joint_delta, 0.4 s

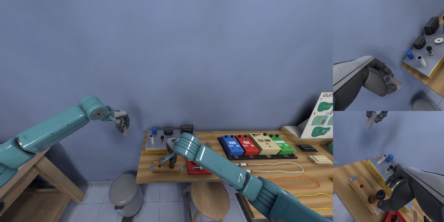R joints 43 17 -56 111 16 -92 49, 457 -37 115, -1 0 -100, 98 21 -1, 50, tips 16 14 125, 23 79 125, 6 79 125. L joints 67 44 -60 98 50 -73 36, 567 213 198, 0 0 -100, -98 21 0, 18, tips 15 -29 124, 24 -63 125, 7 -63 125. Torso joints 384. Base. Camera 132 -2 608, 82 -2 -57, -2 -100 0

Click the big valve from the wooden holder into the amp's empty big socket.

R470505484467472555502484t499509500i500492500m501491501 L500500500500500500500485t500490497i499505499m500506498
